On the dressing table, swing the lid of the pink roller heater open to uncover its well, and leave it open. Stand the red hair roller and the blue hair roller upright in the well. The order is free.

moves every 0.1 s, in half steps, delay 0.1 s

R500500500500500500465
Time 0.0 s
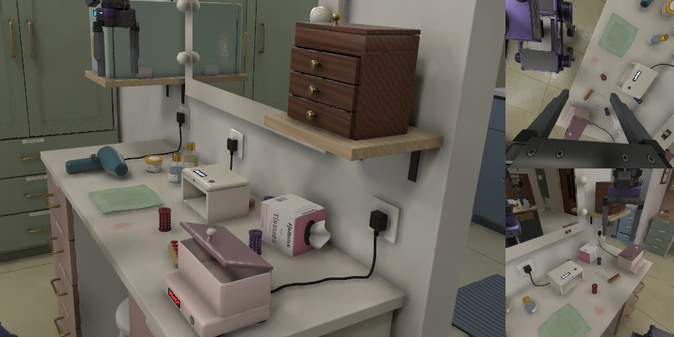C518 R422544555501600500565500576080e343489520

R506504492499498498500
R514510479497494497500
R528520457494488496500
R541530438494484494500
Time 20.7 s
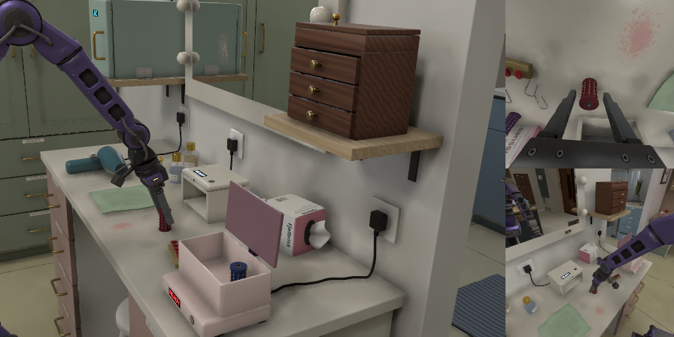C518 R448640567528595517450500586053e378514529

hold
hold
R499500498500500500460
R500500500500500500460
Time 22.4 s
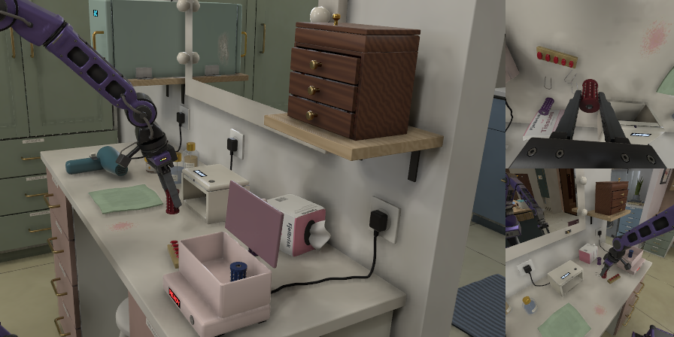C518 R456621549528595517450500586032e374506514

R545466412
R547472409
R547476409
R546476408e513514462
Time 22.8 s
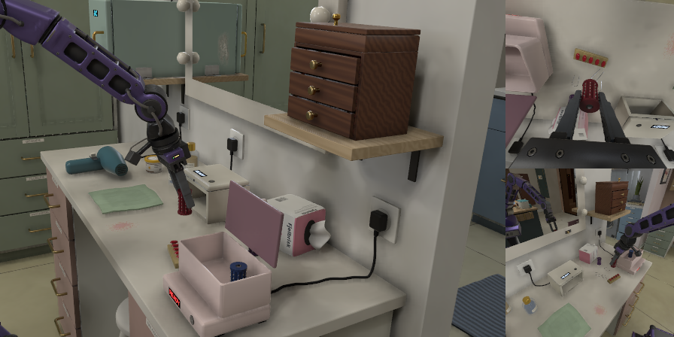C518 R467612527528595516450500586032e375506502

R547478409
R547482409
R547488405
R545498410
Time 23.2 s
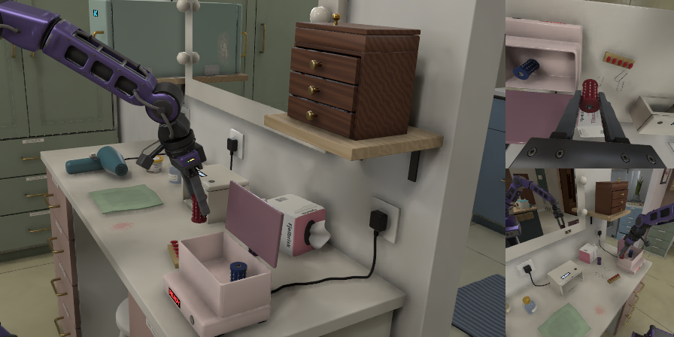C518 R476608509528595516450500586032e379510493

R541508420
R532514442
R519516462
R509510482
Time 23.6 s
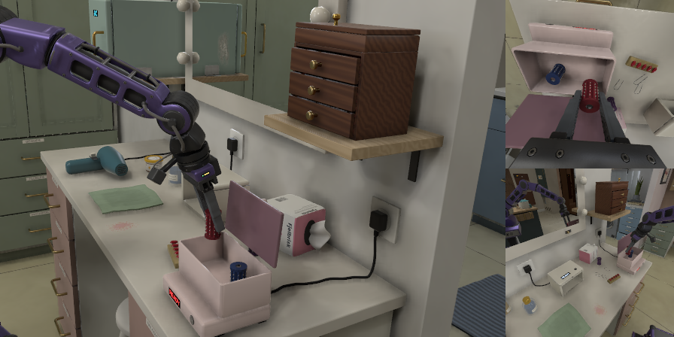C518 R484609492528595516450500586032e384518485

hold
hold
hold
R500516500
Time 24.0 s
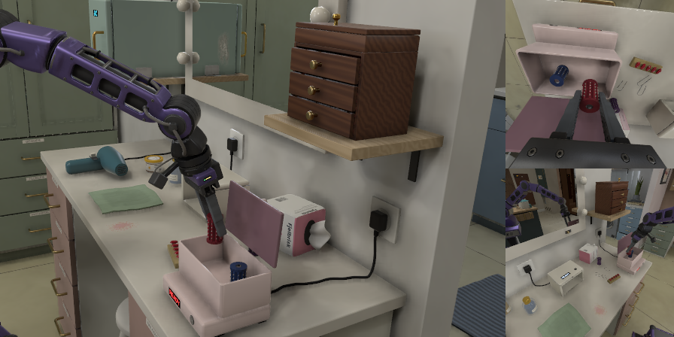C518 R485610490528595516450500587032e385520484

R499534498
R499554496
R499564496
R497562499
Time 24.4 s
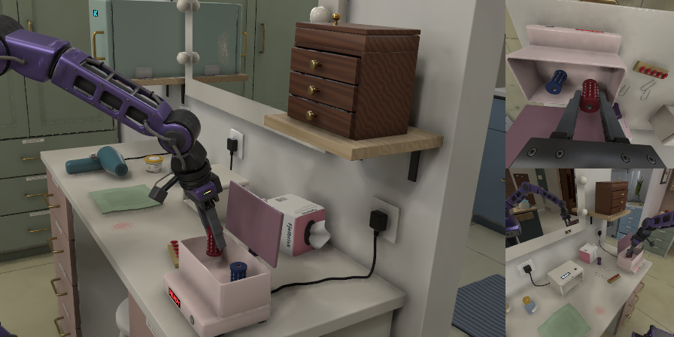C518 R485619489528595516450500586032e387523484

R497550499
R499536498
R499524498
R500510500
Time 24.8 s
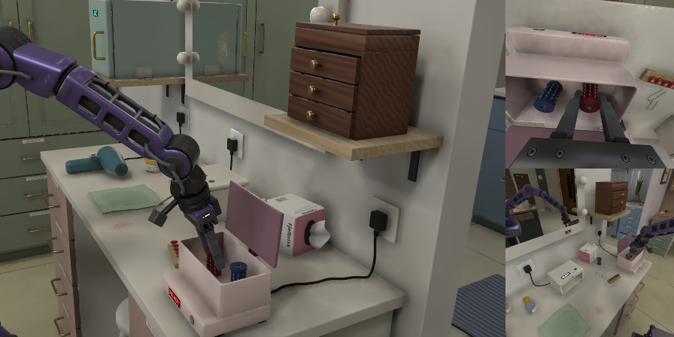C518 R485629489528595516450500586032e390527482

hold
R500504500
hold
R498504501500500500514
hold
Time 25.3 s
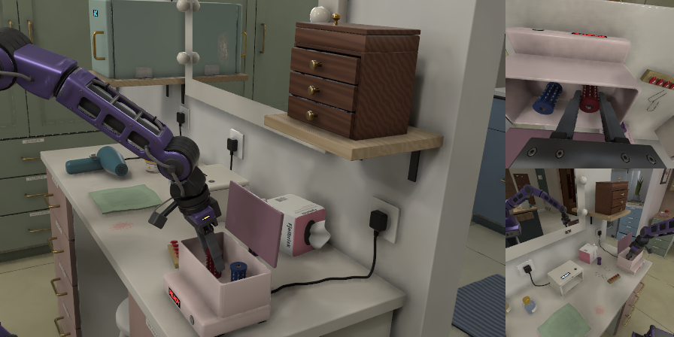C518 R485630489528595516450500586032e390528482

hold
hold
R502496499
R499484498
R497466499
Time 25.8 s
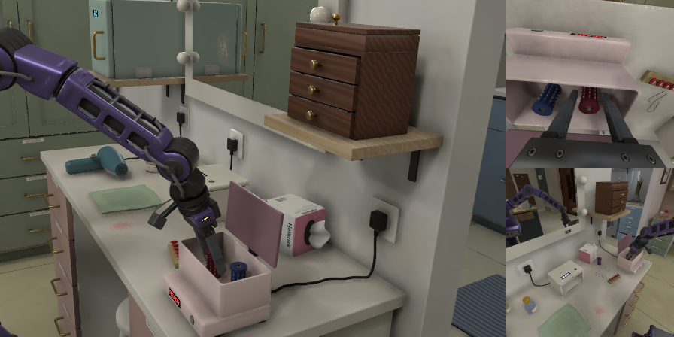C518 R485630489528595516450500586046e390528482

R495444497
R492428496
R489418493
R484416490
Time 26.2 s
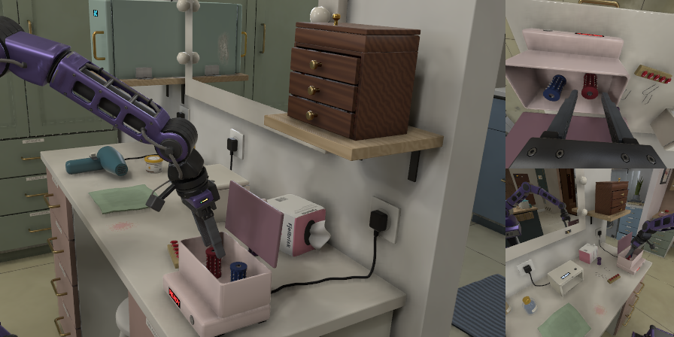C518 R484621488528595516450500586046e386522483

R471426482
R461440477
R464462478
R474480485
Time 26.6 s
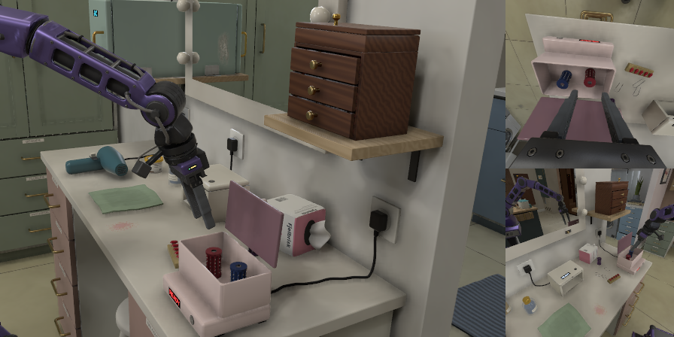C518 R478602485528595516450501587046e378512482

R485492492
hold
hold
hold
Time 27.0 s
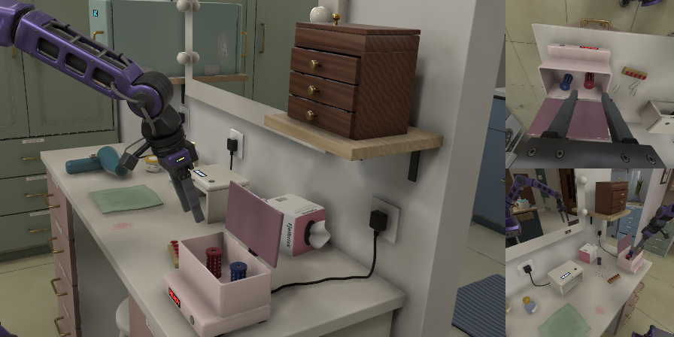C518 R474599483528595516450500587046e374509481

hold
hold
hold
hold
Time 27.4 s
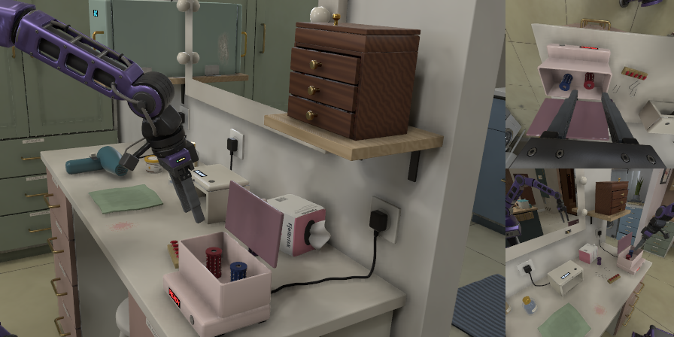C518 R474600483528595516450500587046e374509481

hold
hold
hold
hold
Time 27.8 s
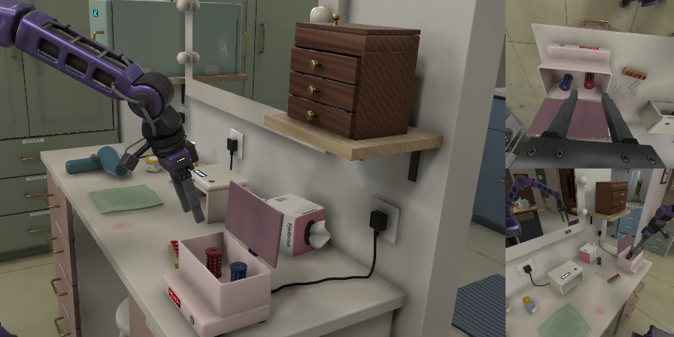C518 R474600483528595516450500587046e374509481

done
